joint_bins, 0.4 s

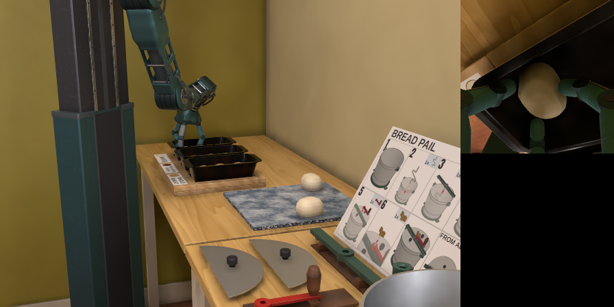R joints -101 22 73 42 -84 117, -88 405 63, -7 -12 -99, 97 -22 -4, 57, tips 0 -37 152, 32 18 153, -32 19 153. Torso joints 745. Base. Camera 1064 -1164 529, -51 83 -24, 86 52 -1

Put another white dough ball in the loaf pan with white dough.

134 126 162 127 102 147 123 128 124 129 132 130 128 124 130 128 128 128 128 128
